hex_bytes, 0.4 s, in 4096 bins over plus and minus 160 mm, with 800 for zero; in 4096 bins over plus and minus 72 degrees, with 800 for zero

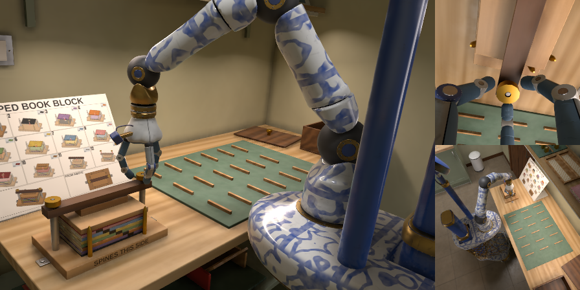R -158 366 860, 0 100 1, -50 0 87, 41, tips 0 -28 147, 25 15 147, -25 14 147. Base. Camera 508, 2 31 95, 100 -8 0

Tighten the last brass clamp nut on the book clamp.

8037FC8038028042B5B5E800800800800800800800800800800800800
